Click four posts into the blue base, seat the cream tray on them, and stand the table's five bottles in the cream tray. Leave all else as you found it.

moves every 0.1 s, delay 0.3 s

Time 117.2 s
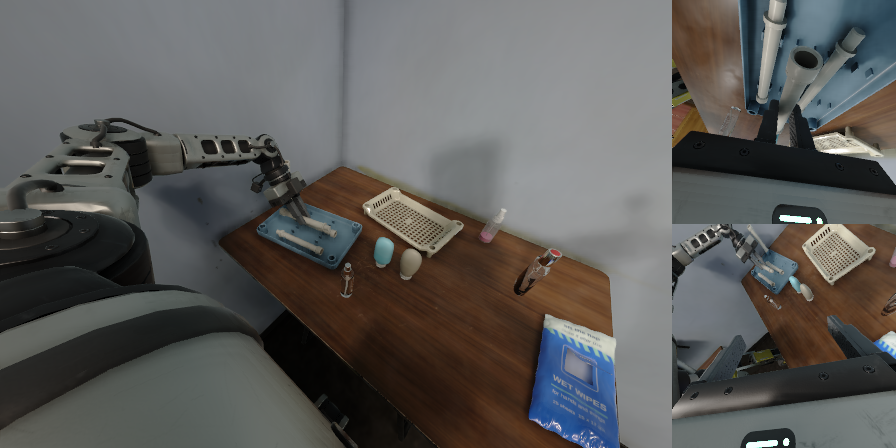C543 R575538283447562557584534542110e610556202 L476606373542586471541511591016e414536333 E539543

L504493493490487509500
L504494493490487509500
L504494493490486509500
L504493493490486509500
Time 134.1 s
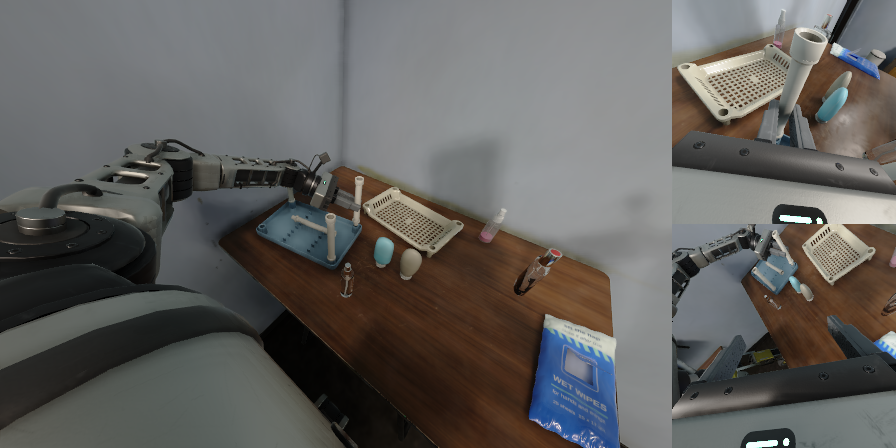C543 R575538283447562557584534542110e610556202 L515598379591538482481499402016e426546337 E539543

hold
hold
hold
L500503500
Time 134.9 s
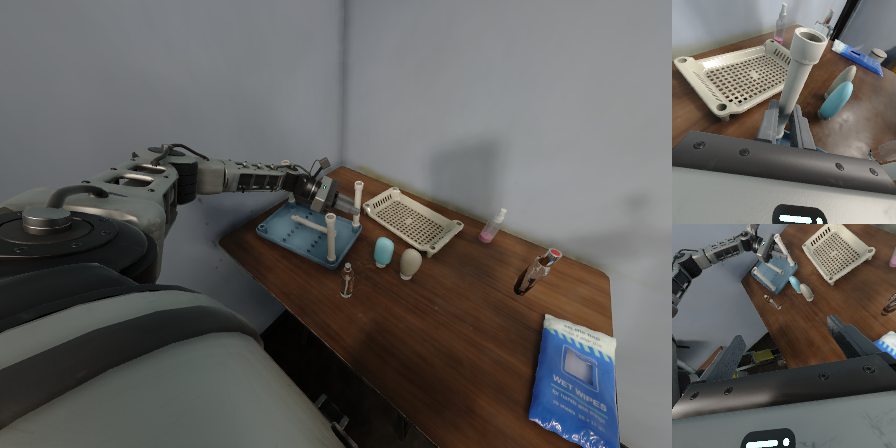C543 R575538283447562557584534542110e610555202 L515601379591537482481499402016e427548338 E539543

L501521500
L500524500
L500527500500499503500
hold
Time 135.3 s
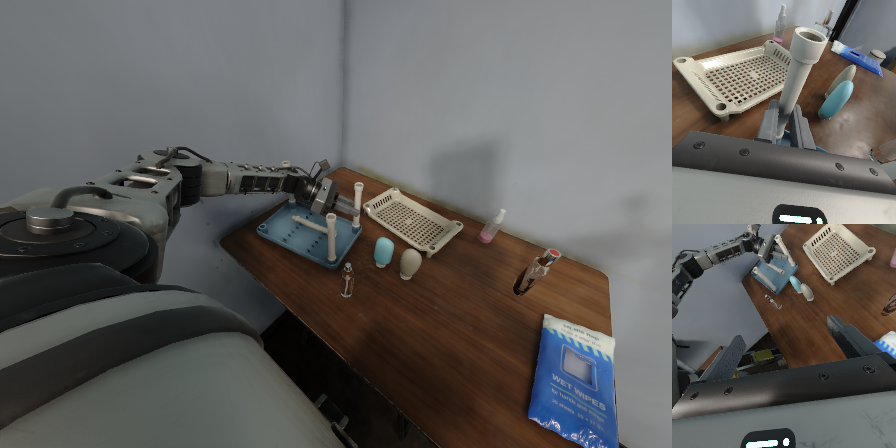C543 R575538283447562557584533542110e610556203 L516602380592536482481500402016e428549339 E539543

hold
L500523500
L500518500
L500512500
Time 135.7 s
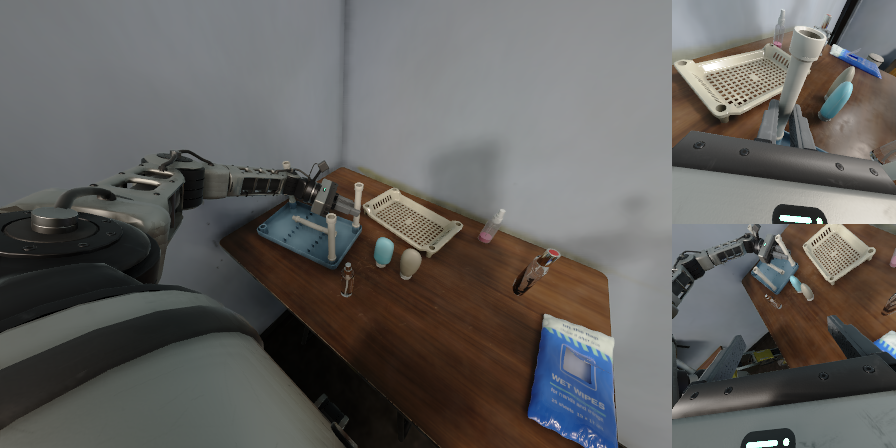C543 R575538283447562557584533542110e610556203 L516602380592534482481500402016e429550339 E539543

L500505500
L500501500
L500497500
L500496500
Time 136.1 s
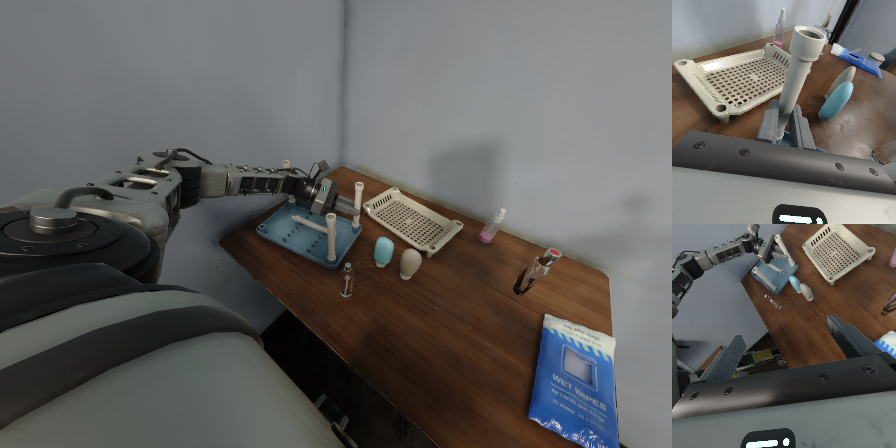C543 R575537283447562557584534542110e610556202 L515602379592535483482500402016e427549337 E539543

hold
hold
hold
L500501500
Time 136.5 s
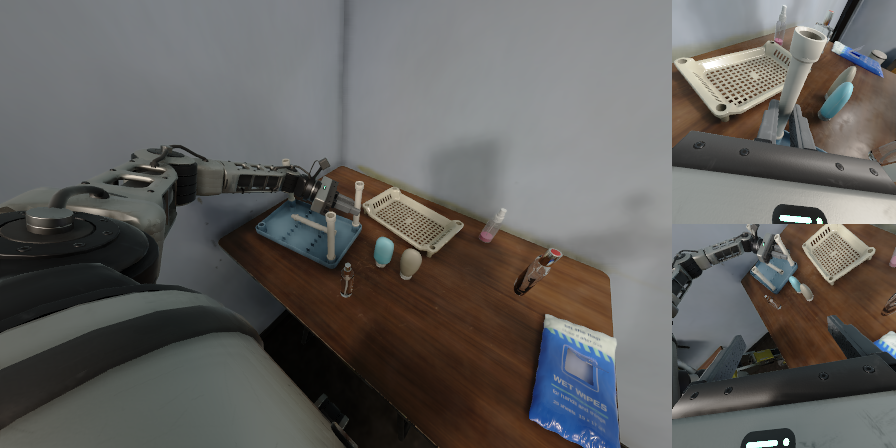C543 R575537283447562557584534542110e610555202 L515601379591537483482500402016e426548337 E539543

L500503500500500501514
hold
L499502500500500502500
hold
hold
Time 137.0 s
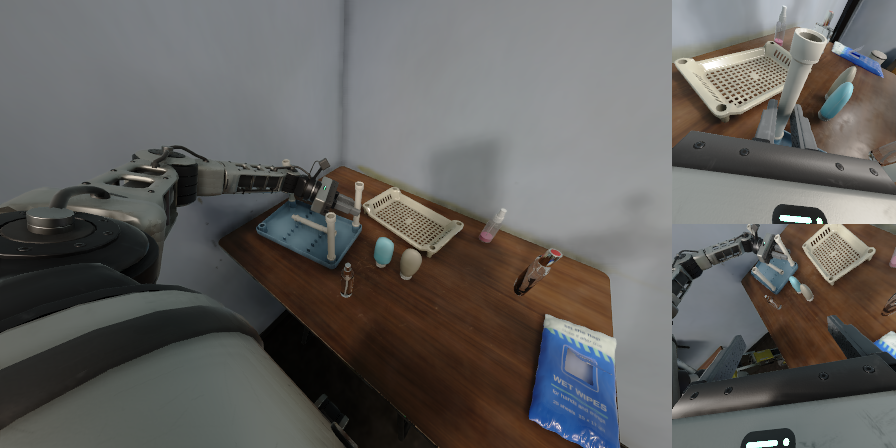C543 R575537283447562557584534542110e610555202 L515601379592536483482500402030e427548337 E539543

hold
L491495501
L481490503500500501500
L476489504501501504500
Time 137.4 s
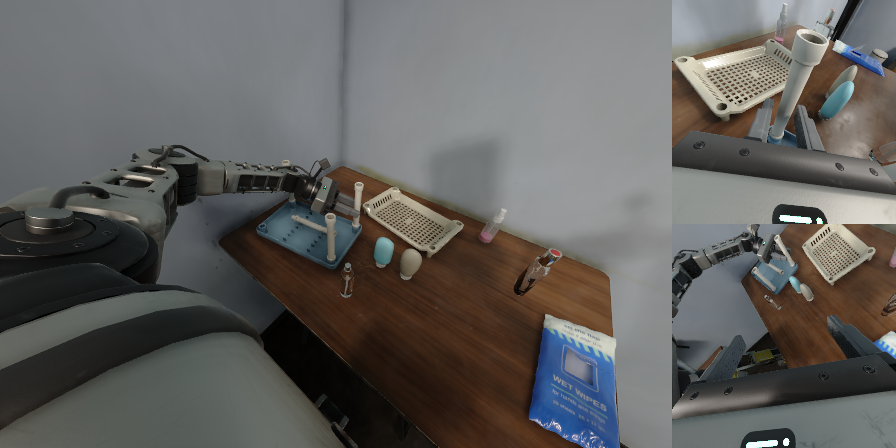C543 R575538283447562557584534542110e610555202 L515602379591538483482499402030e427548337 E539543

L478492504503502507500
L482496502504502511500
L486500501505503515500
L488501502506503517500
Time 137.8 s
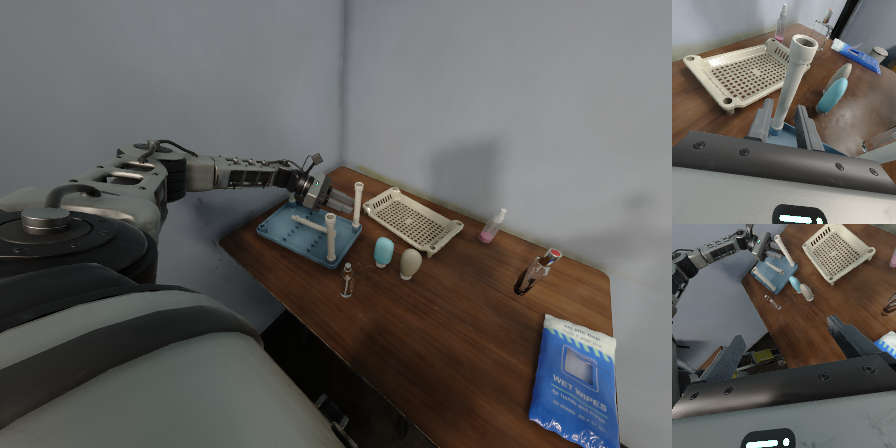C543 R575538283447562557584534542110e610556202 L507598381589542483481500402030e421543336 E539543

L488502502507503518500
L488502502507503518500
L488503502506503518500
L488504502506503518500
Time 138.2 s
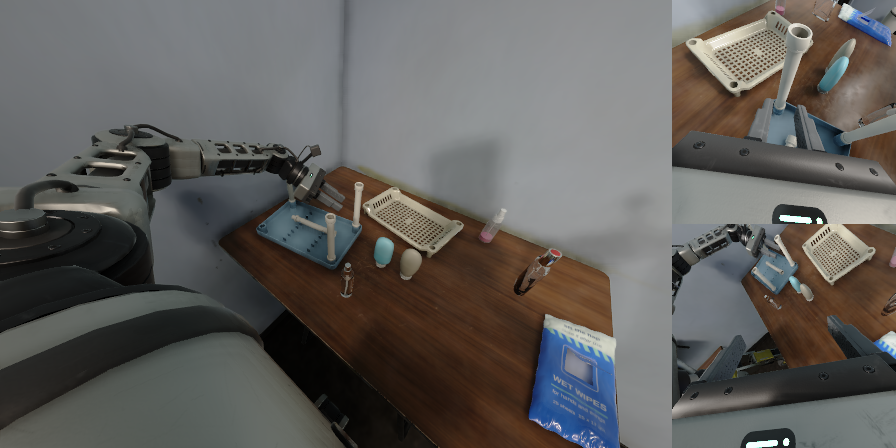C543 R575538283447562557584534542110e610556202 L501598381577562484477504403030e419537336 E539543

L488504502506504517500
L487503501506504517500
L487504502506503518500
L487504502507503518500
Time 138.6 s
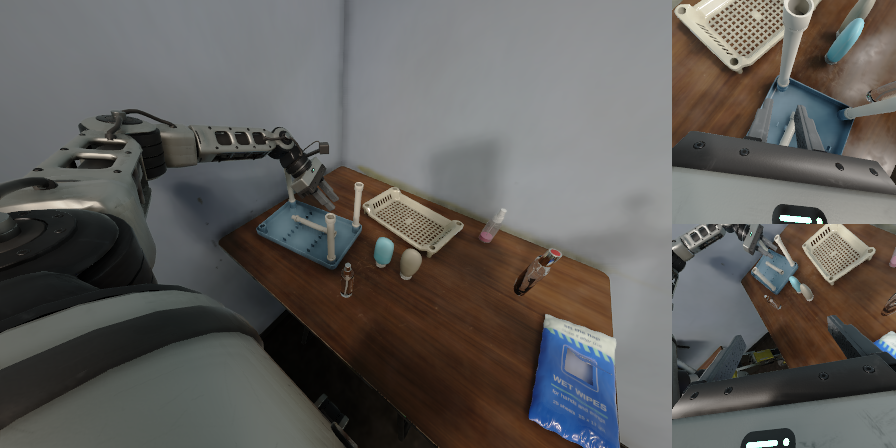C543 R575538283447562557584534542110e610556202 L496599382557581488471506405030e420534337 E539543

L487504502507503518500e506490504
L487505502506503518500
L487505503506503517500
L486506503506503517500
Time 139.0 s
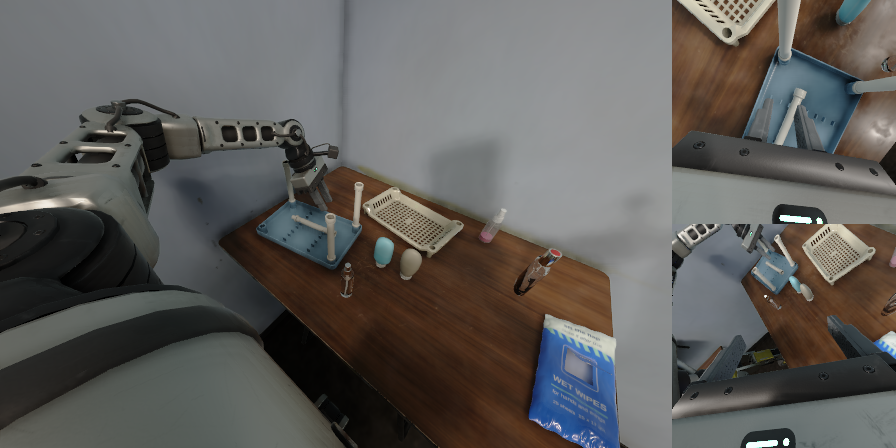C543 R575538283447562557584534542110e610555202 L490600383533594495464507407030e422530338 E539543

L486505503506504518500
L487505502506504518500
L487506502506503517500
L487506503506503517500
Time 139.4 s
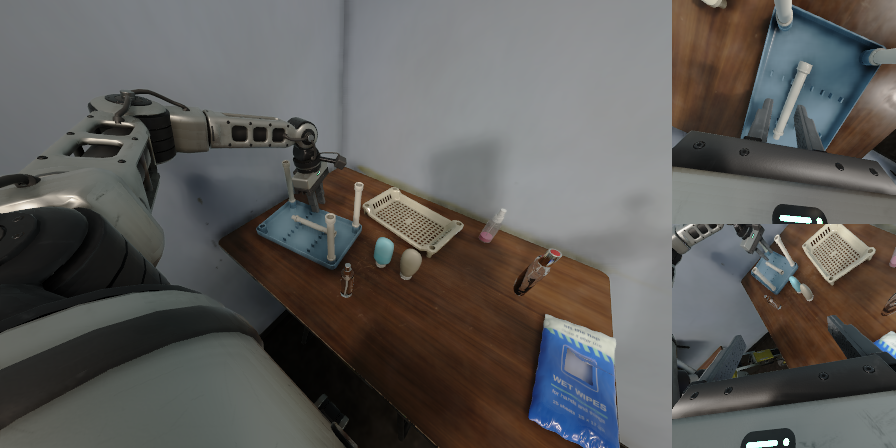C543 R575538283447562557584534542110e610556202 L484603385507600503458506409030e426529340 E539543

L487506503506503517500
L489505502506503515500
L491504501505502512500
L495502501502501507500
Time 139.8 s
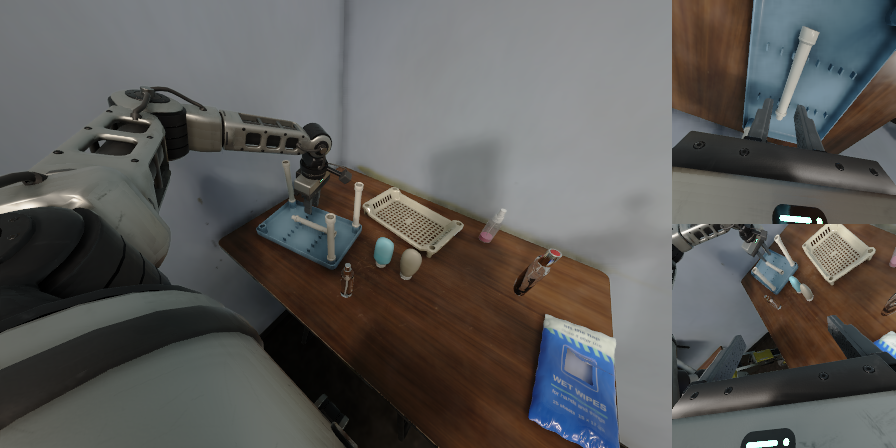C543 R575538283447562557584534542110e610556202 L478605386478597514452502412030e432528342 E539543

hold
hold
hold
L502512498
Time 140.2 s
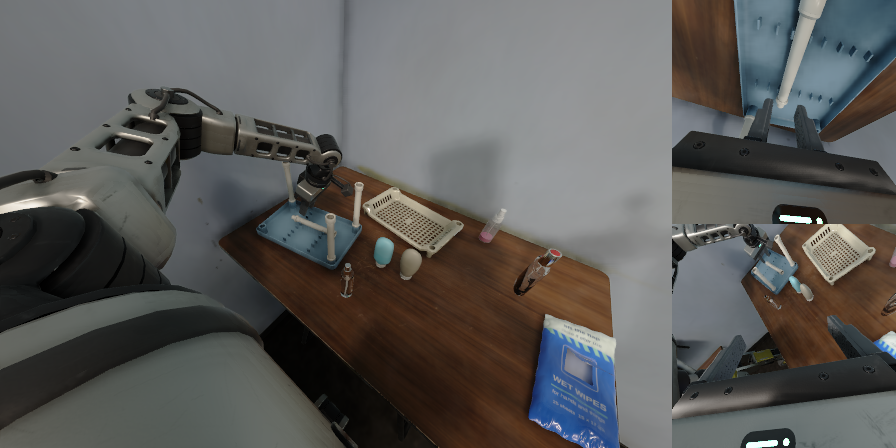C543 R575538283447562557584534542110e610556202 L475606387468593519450501413030e435529343 E539543

L504523497
L505530496500501500500
L505531496
L504525497
